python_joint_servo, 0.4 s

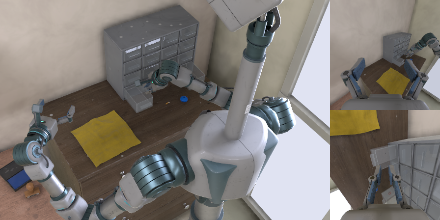R joints 45 17 -45 108 25 -101 145, 545 -58 165, 53 9 -84, 85 -9 52, 19. L joints 16 26 39 121 -88 85 -31, 443 352 371, 71 -70 -7, -70 -72 -1, 96. Torso joints 535. Base. Camera -499 578 1376, 55 -39 -74, -52 -85 5
right.servo_j([0.792, 0.290, -0.786, 1.882, 0.439, -1.756, 2.537])
right.gripper.move(0.019)
left.servo_j([0.276, 0.459, 0.677, 2.118, -1.537, 1.482, -0.533])
left.gripper.move(0.096)
torso.move(0.535)
base.move(0.000, 0.000, 0.000)

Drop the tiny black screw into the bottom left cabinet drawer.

finish()
